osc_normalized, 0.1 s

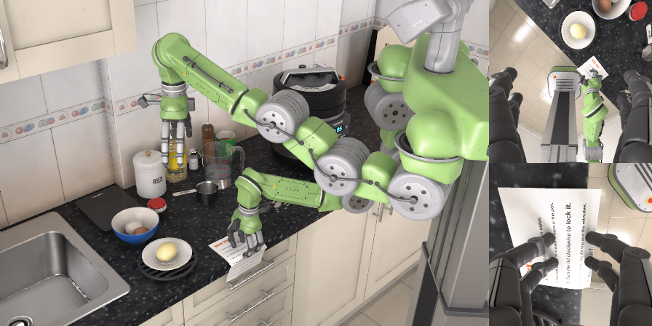R 467 -179 921, 9 -9 -99, -71 70 -12, 36, tips 18 -26 146, 18 26 146, -18 27 146, -18 -25 146. L 633 -66 1337, 0 0 -100, 0 -100 0, 126, tips 18 74 147, 18 -74 147, -18 -74 147, -18 74 147. Camera 389 1146 2022, 5 -86 -51, -100 -6 1

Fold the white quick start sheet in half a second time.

[-0.004, 0.003, -0.011, -0.067, -0.070, 0.000, 0.40, 0.000, 0.000, 0.000, 0.000, 0.000, 0.000, 0.000, 0.000, 0.000, 0.000, 0.000, 0.000, 0.000, 0.000, 0.000, 0.000, 0.000, 0.000, -1.00, 0.000, 0.000, 0.000, 0.000, 0.000, 0.000, 0.000, 0.000, 0.000, 0.000, 0.000, 0.000]
